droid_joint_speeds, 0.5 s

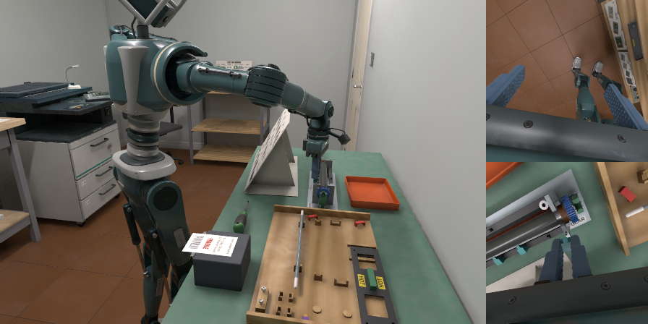R joints 97 87 -117 102 -94 71 79, 363 -481 110, -1 0 -100, -90 -44 1, 12. L joints -31 114 32 121 107 -79 42, 367 328 270, 0 0 -100, 0 -100 0, 110. Torso joints 509. Base. Camera -447 -1125 532, 58 73 -35, 78 -62 -1

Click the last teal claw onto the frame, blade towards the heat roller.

[-0.03, -0.30, -0.22, -0.17, 0.06, -0.25, -0.27, 1.00, 0.00, 0.00, 0.00, 0.00, 0.00, 0.00, 0.00, 0.00, 0.002, 0.000, 0.000, 0.000]
